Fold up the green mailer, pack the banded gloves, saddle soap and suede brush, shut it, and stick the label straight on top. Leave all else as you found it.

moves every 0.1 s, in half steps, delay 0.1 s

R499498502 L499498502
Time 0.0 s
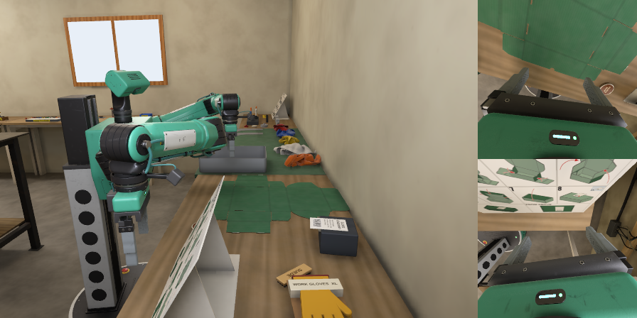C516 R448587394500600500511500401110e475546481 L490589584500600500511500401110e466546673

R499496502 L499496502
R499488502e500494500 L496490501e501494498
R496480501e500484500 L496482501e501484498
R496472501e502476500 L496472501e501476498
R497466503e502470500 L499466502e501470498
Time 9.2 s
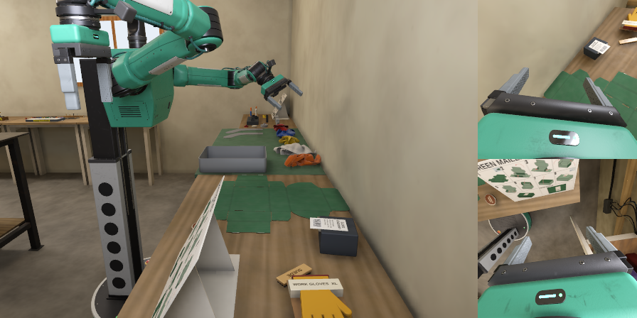C516 R433514398500600500494500400110e475474478 L554539589561560448422535448110e493516705

L457632617507434571500
L449612607510438563500
L446590596513444555500
L445574585514450546500
L447560573512458538500
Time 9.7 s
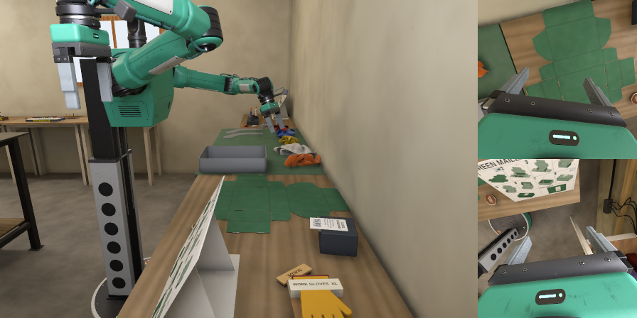C516 R433514398500600500494500400110e475474478 L543573619529594483458496409110e487524712

L453546562512464532500
L459534551512470528500
L468522536509478520500
L476514526506486515500
L485508515503492507500
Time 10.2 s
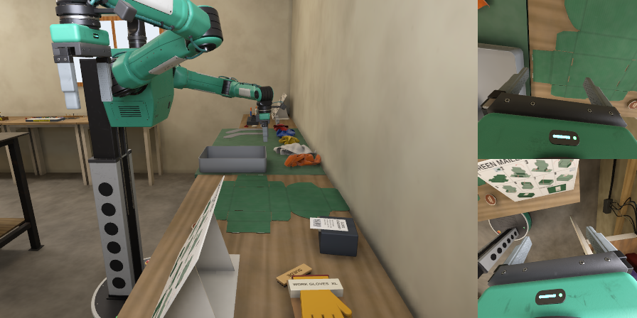C516 R433514398500600500494500400110e475474478 L531585634504600498490498401110e484528716

L494502507
L499498503500500500500
hold
hold
hold
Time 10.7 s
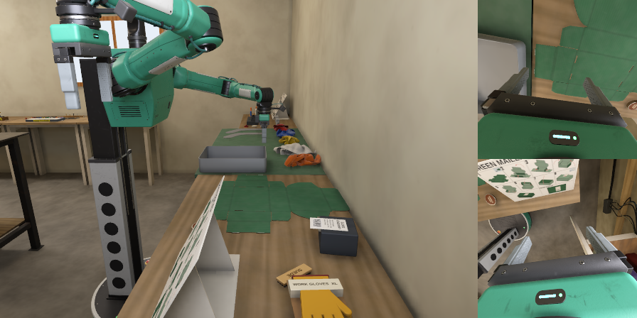C516 R433514398500600500494500400110e475474478 L530586636500600500494500400110e483528716

hold
L497498503
L495498504
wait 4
R496498502
R493500503499500503500
R488500503500500504500e502496504
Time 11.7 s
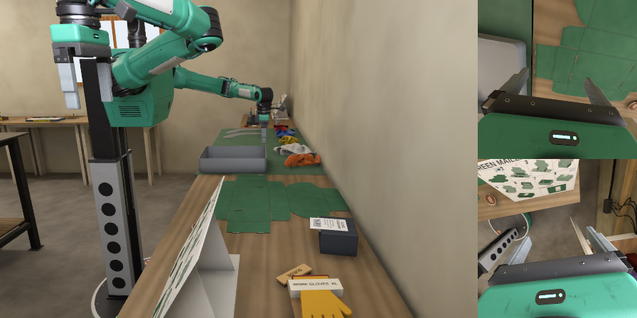C516 R433514398500600500494500400110e475474478 L529586636500600500494500400110e483528717

R486500504500498504500e501490506
R484502503499498507500e502496506
R480504504500498509500e504500505
R477504503500498509500e502498506
R473504503500498511500e503498507
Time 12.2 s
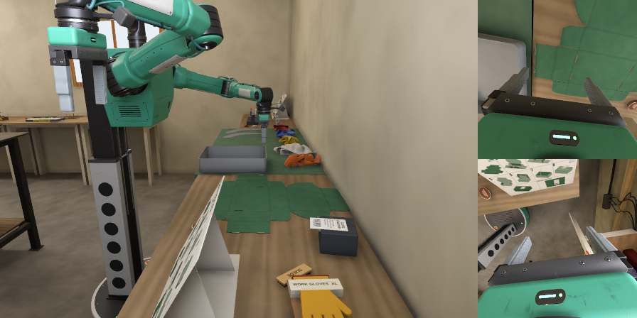C516 R430515398494600499495499400110e475473479 L529586637500600500494500400110e483528717

R469504505499498513500e503496507
R466504506499496513500e504494509
R464504507500494515500e501492508 L499498503
R461504506501492517500e501492508
R461504506500492520500e501490508
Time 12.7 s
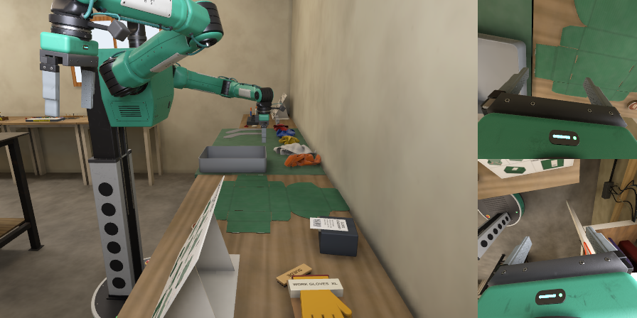C516 R422517399482598499499499400110e474471480 L529586637500600500493500400110e483528717

R459504505501490522500e502490510
R455502507501488522500e502490510
R455500507501486523500e502490510
R454498505502484525500e502490510
R453498503503482527500e500488511
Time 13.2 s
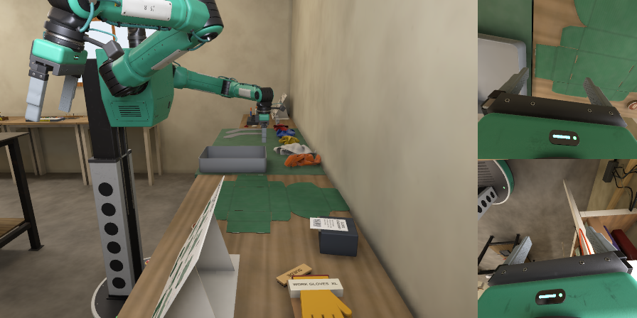C516 R410519399463593497509500400110e474467482 L530586636500600500493500400110e483528717

R453496503505480526500e500488511
R457494501506476528500e501488513
R459492496506474530500e502486514
R462490493506470530500e502486514
R466490491508466529500e500484515
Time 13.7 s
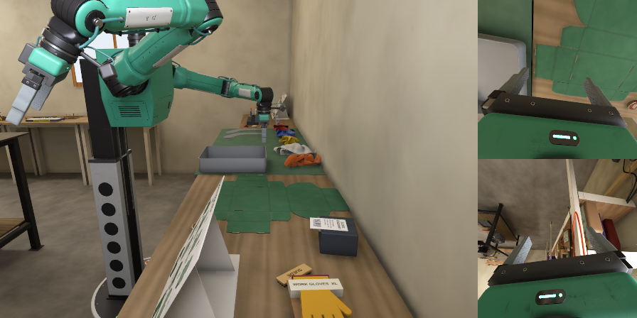C516 R399518399441580491528510405110e473462485 L529586637500600500494500400110e483528717

R472488486508464529500e500484515
R480488480511460530500e500484515
R490490476513456529500e498482516
R499494472513452529500e499482518
R511496469512446528500e497480519
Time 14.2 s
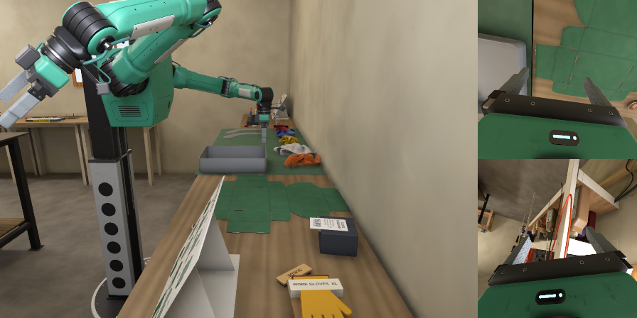C516 R392516394427563473555530422110e472457488 L530586637500600500494500400110e483528717

R523500468514444527500e497480519
R538504466516440526500e497480519
R552512464517436523500e496482517
R563522470518434521500e498486516
R573532477517434519500e503492516
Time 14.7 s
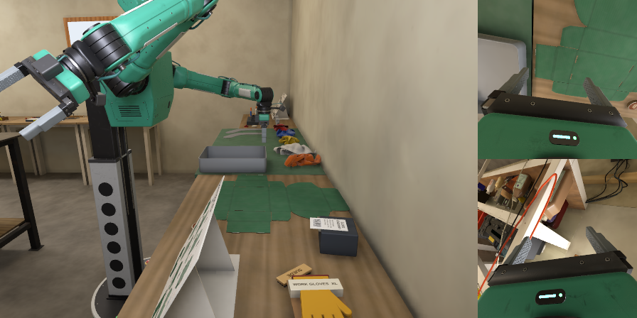C516 R401517384436551442576556466110e470451492 L530586637500600500494500400110e483528717

R577542486515436513500
R573552497513440510500
R559560505509448505500e526532504
R535566511504460500500
R505564511500474496500
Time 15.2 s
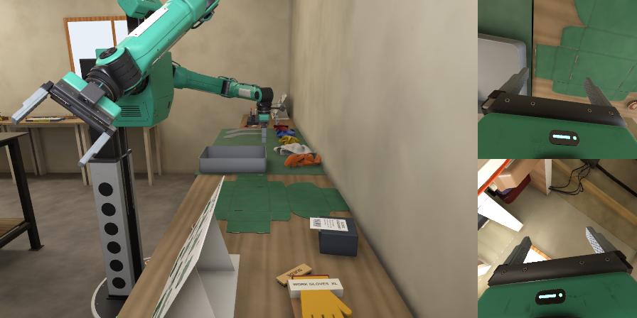C516 R421530381470553421572567518110e473452494 L529586637500600500493500400110e483528717

R476550506493488494500e538586481
R460536502489496494500e539598483
R454522500487496495500e531600482
R451512502485496496500e524600481
R449502503483496496500e519602483
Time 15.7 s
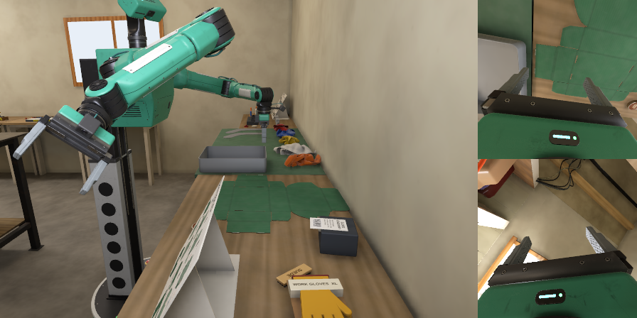C516 R415543382484548414571566523110e483481488 L530586637500600500494500400110e483528717

R449494503481496497500e513604485
R451486504480492500500e506606484
R455478507481490502500e499604483
R456470508479488502500e490604482
R459462507479486507500e485610485
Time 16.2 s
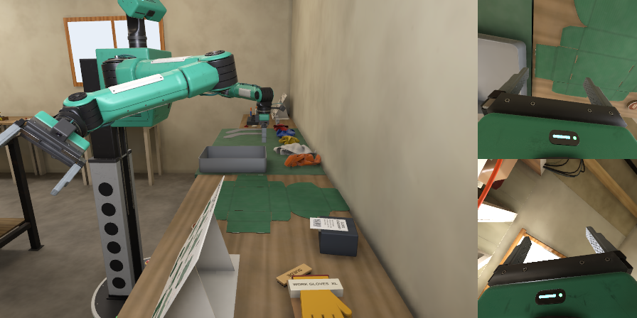C516 R402541383490532406571569517110e483509482 L530586637500600500494500400110e483528717

R462454508480486513500e477610486
R461448506478488520500e469602485
R464442503478488529500e463598486
R464434498476490539500e456596484
R463426496474494546500e447592484
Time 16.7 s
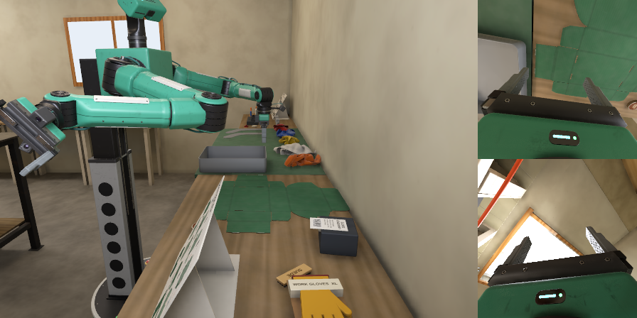C516 R393529384498514401557582511110e476532478 L530586637500600500493500400110e483528717

R466420493472496551500e440588483
R472414490471498558500e436584484
R478410490468502562500e430578485
R487408495468502562500e426572484
R497408499467502560500e421564484
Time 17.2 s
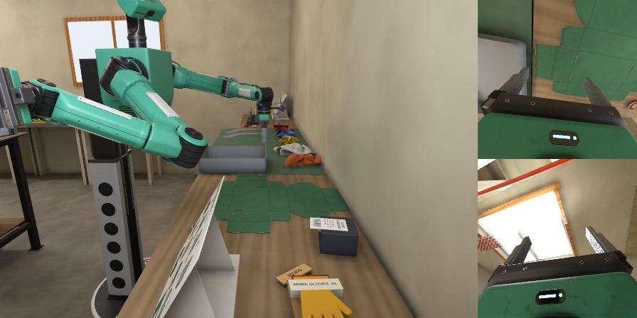C516 R386507381501487401509599488110e458556472 L529586637500600500493500400110e483528717

R509408500467502560500e417558486
R519410503467502560500e413550486
R531414506466500558500e411544486
R542418510466500556500e409538485
R549426513468500556500e409530485
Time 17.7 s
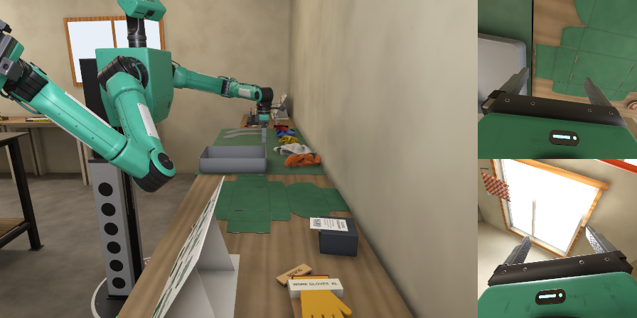C516 R390483381515462409455579459110e434570466 L529586637500600500493500400110e483528716

R557432516468498556500e408520483
R565438520469496553500e406514484
R572446521468496551500e407506486
R578456523469494549500e409500485
R585466524468492547500e410492485
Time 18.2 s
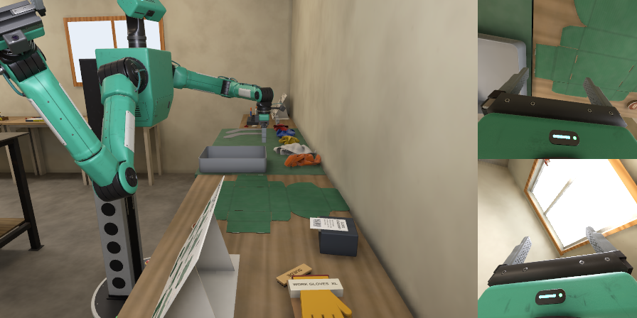C516 R407466385540450423426532441110e408575462 L529586636500600500494500400110e483528716

R599474527470488546500e412484484
R630490533473478544500e417476484
R684524546486460539500e433474486
R715562559509444525500e465482489
R709582570529440511500e498494494
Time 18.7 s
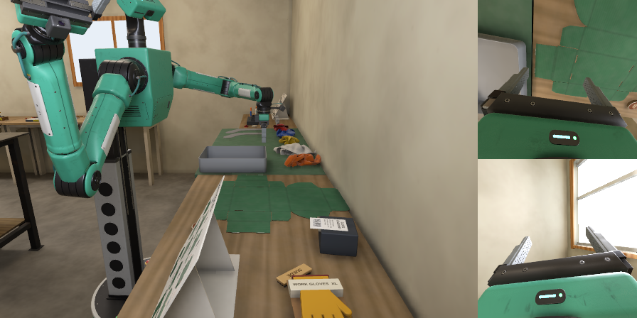C516 R442463393573457447436485425110e386570458 L529586637500600500494500400110e483528716

R687590578544442505500e519502498
R669590588550446504500e528504499
R654590599552448508500e530504500
R642592610552450510500e531504502
R630594618553452512500e531504502
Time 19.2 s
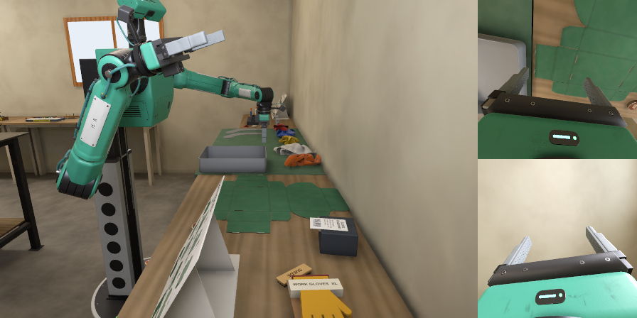C516 R497490417596479483488521403110e391571457 L530586636500600500494500400110e483528716

R620594625551456517500e533504501
R608590632546458519500e539500500
R595580638540460522500
R583570641535462524500
R572556645526464526500
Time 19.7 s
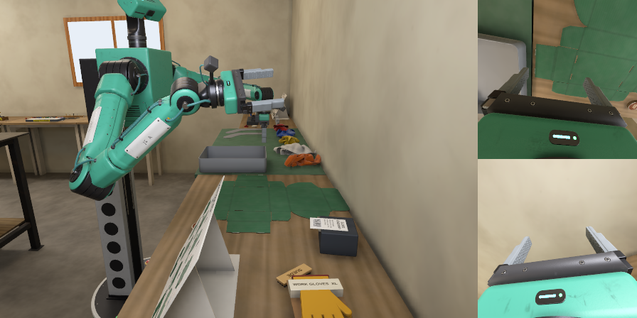C516 R526513448599494513514558420110e398571458 L530586636500600500494500400110e483528716

R559544646516464526500
R550536644507464525500
R539530640502466525500
R528526634498468525500
R518524627496470526500
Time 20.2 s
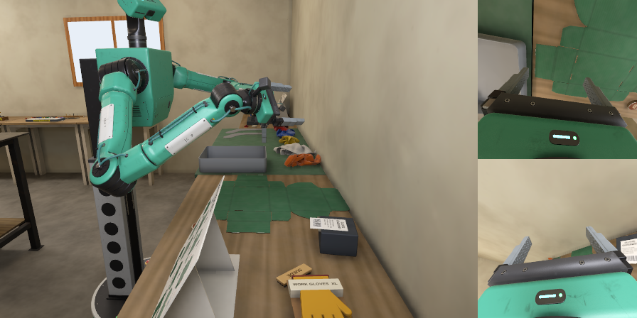C516 R542527487588514545522573435110e414568457 L530586637500600500494500400110e483528716

R511524620491472526500e569470498
R504526609489476524500e564464496
R497528597487478525500e560464498
R493530588487478525500e556464499
R488530577484480524500e555462500
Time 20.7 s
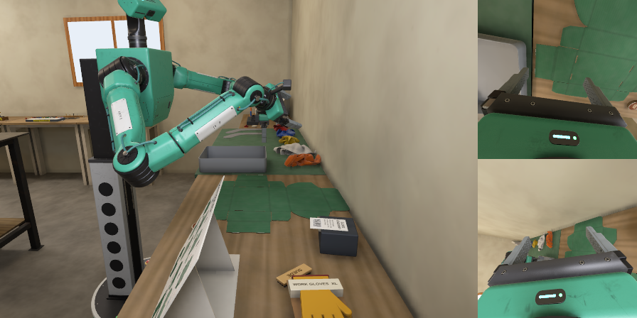C516 R545536518568538563520573434110e430560456 L530586637500600500494500400110e483528717

R484532568484484522500e550462500
R481532556484486522500e546462500
R479534546481486521500e542462501
R477534538479488522500e540460502
R478534529480492520500e536462502
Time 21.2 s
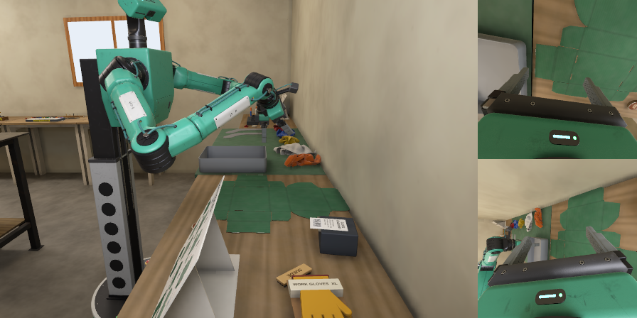C516 R541547536547561564516565426110e442550455 L530586637500600500494500400110e483528717

R476534521480492520500e533460501
R475532513480494520500e531460502
R478530505479496518500e527464501
R478530501479496516500e525466502
R479528496479498516500e523466503
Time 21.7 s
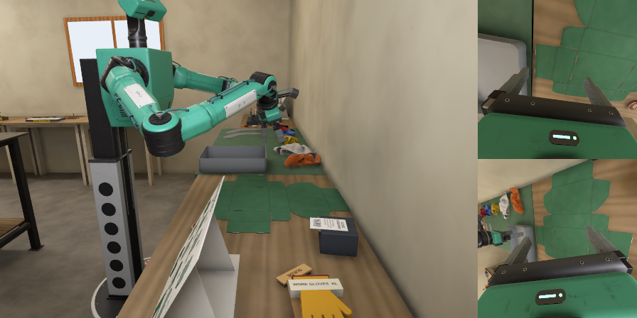C516 R536556541530579553510552415110e450539455 L530586637500600500494500400110e483528717

R479524492480498515500e520466502
R480522489480500513500e521468504
R480520485480500513500e515470500
R481518482481500512500e517470504
R482516479483502512500e514470503
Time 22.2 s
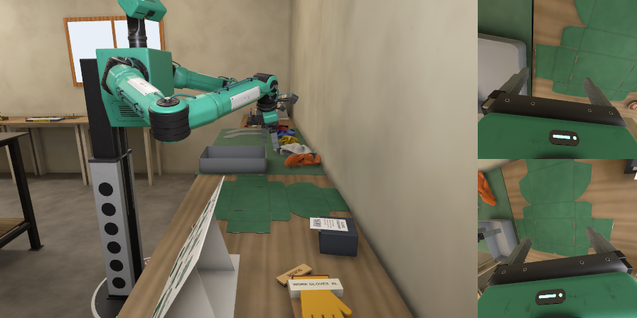C516 R531564538518592536505536407110e454530454 L530586637500600500493500400110e483528717

R482514479482504510500e512472502
R483512477482504510500e512472502
R486512478484502509500e509476500
R486510478486502508500e511480504
R486506478486504508500e507480501
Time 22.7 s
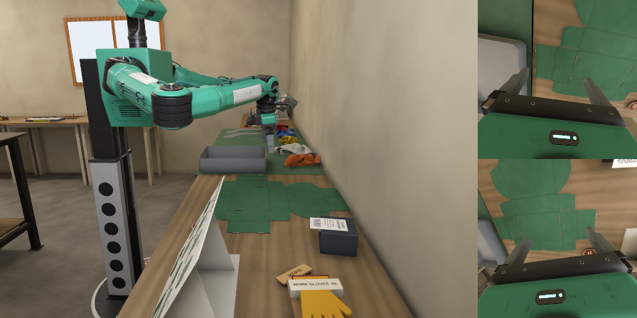C516 R527568532509598520500520402110e456522454 L529586637500600500493500400110e483528717

R488506477487504506500e508480503
R489504479487502506500e508482503
R489504481489502505500e509486505
R490502482491502504500e505486502
R491502484491502504500e505486502
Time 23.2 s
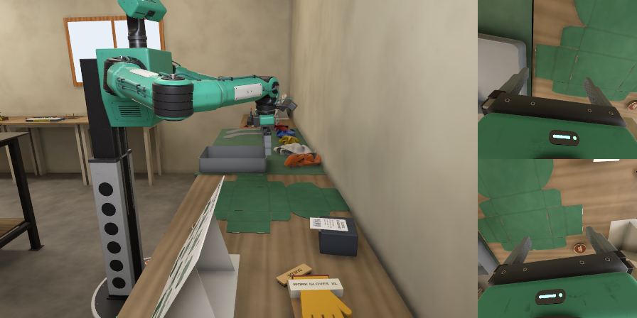C516 R524571526504600508496508400110e457516454 L529586637500600500494500400110e483528717

R492500486493502503500e506490504
R493500490494502502500e506492504
R493500490494502502500
R495498493496502502500
R496500495496502502500
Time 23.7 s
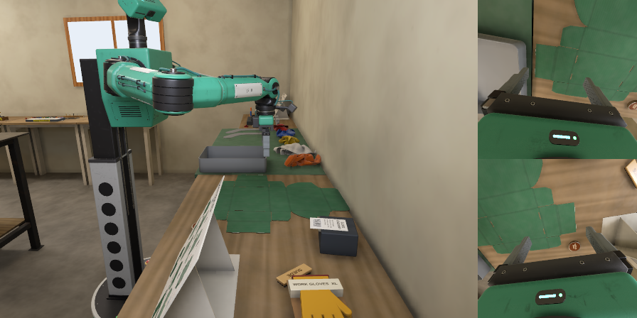C516 R523571522501600501494501400110e457513453 L529586637500600500493500400110e483528717

hold
hold
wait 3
R496496502
R494496502
hold
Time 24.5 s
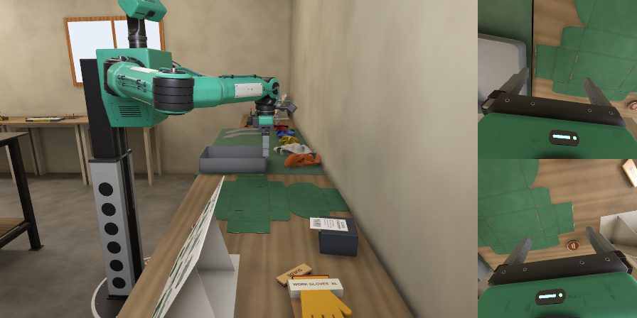C516 R522571522500600500493500400110e457513454 L530586637500600500494500400110e483528717

hold
hold
R511548500500500500460 L512538502500500500460
R524598500500500500460e520538522 L527578501502500499460
R531618502500500500460e525544528 L533594501502500499460
R531614502500500500460e524550531 L533590501500500500500
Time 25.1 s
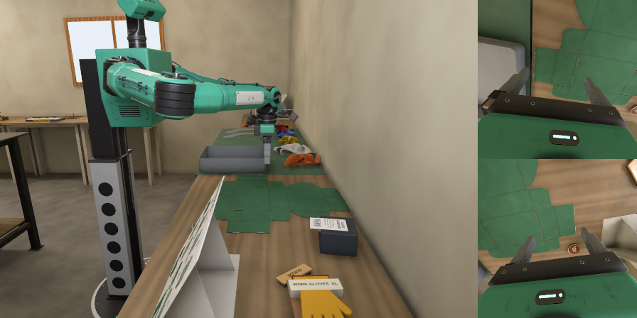C516 R524582522500600500493500400080e459517455 L532595637500600500494500400110e483532714

R529614501502500499460e523552532 L529590502
R527614501501500497460e525552537 L529588501
R527612501499500498476e525554542 L531588502499500498460
R527612501e524556546 L529586502499500498460
R524604500e519552544 L518576501501500497460
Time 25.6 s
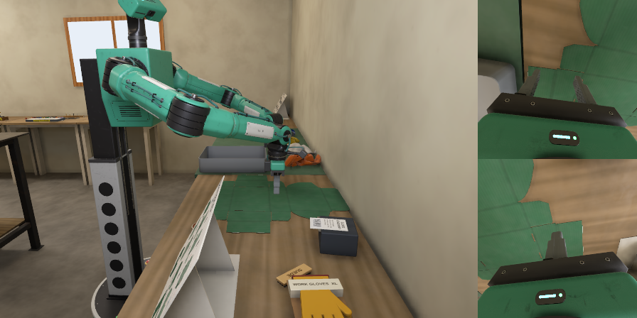C516 R534617522499600500493500400000e466534466 L543623637499600500494500400049e485544704

R516592502e516548541 L507562501501500497461
R507576501e511540535 L503552501
R500560500 L497548499
R498538501 L498532501
R499520503 L497518499
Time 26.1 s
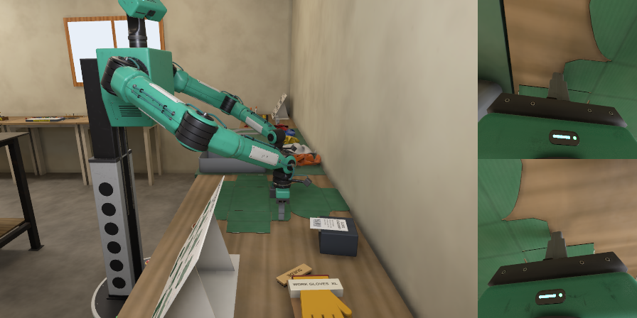C516 R537638522499600500493500400000e468543473 L545638637500600501494501400000e485550699

R498510501 L498510501
R498508501 L498508501
L498508501
hold
hold
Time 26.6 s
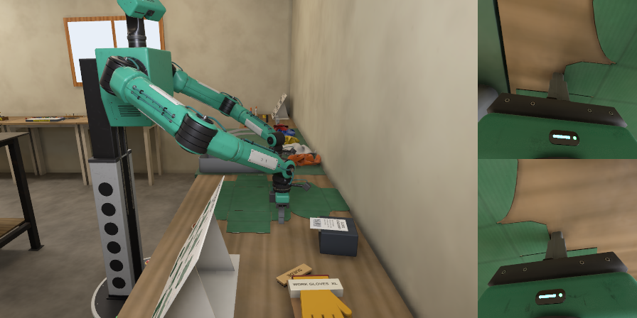C516 R537641522500600500493500400000e468544475 L545641637501600500494500400000e484551698

R498506510 L497506493
R500502520 L498502486
R501498522 L497498484
R499494513 L497492488
R499480513 L497480488
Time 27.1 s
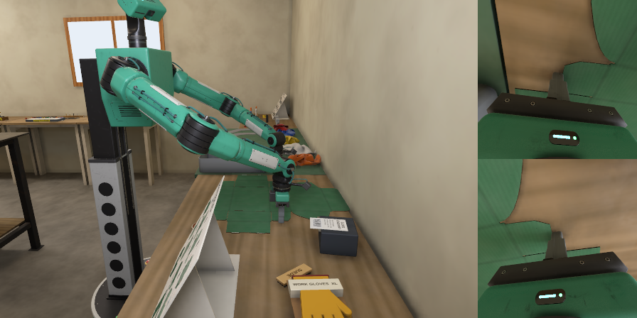C516 R537641524500600499493499400000e469545475 L545641636500600502494502400000e485551697

R500464515 L496464486
R499452522 L496454480e511480500
R499450529 L495452474e514478496
R500454535 L496454465
R500462535 L496460465
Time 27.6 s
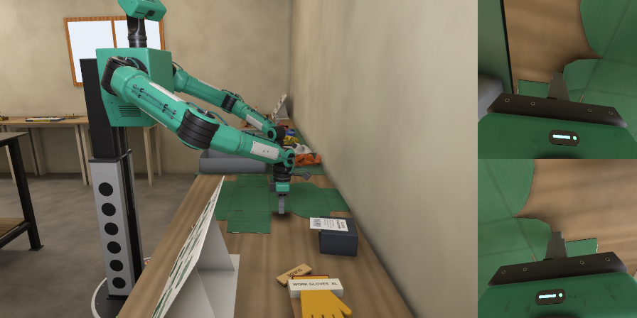C516 R538631527500600499493499400000e469541474 L545631634500600502494502400000e486547699

R498478512 L497476488
R496496482e495492489 L498496520
R496522465 L501522537
R495542469 L499544533
R494556481 L497556519
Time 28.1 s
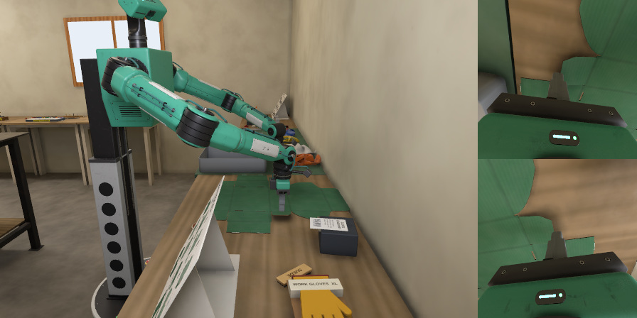C516 R538631524500600500493500400000e469539472 L545630636500600501494501400000e486546701

R498552494 L498552505
R500532509 L499532492
R500506520 L496508482
R498480520 L498478479
R499460522 L498458479e514484492
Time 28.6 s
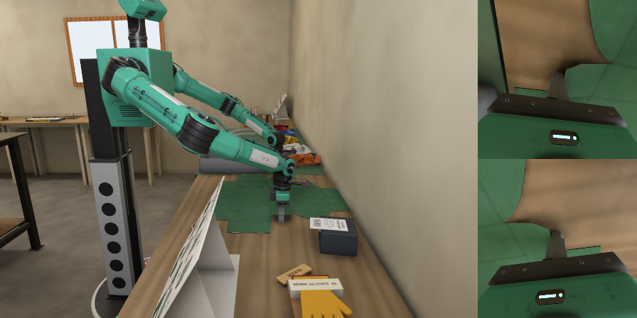C516 R538640525500600500493500400000e469544475 L545639635500600501494501400000e485551698

R500452530 L495452469e518478490
R502454540 L494454461
R502460556e523486523 L495462448
R504470568502500499500e527490532 L494470435
R504482570504498500500 L493482433496500502500
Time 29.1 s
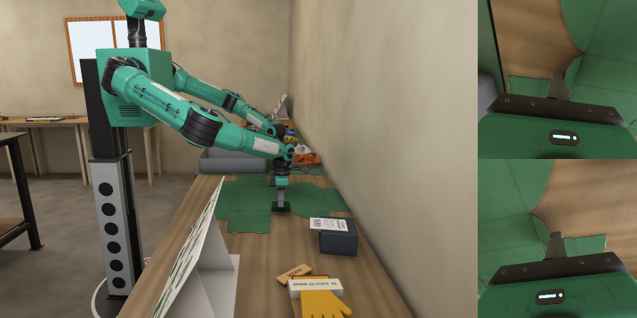C516 R538628535500600500493500400000e472540476 L544628625500600501494501400000e488546695

R503490562509500500500 L493490438492500501500
R501502558510500498500 L494502441489500500500
R501514558510500498500 L492514442489500500500
R500528550511500500500 L494526450489500500500
R501536541511500500500 L495536459489500500500
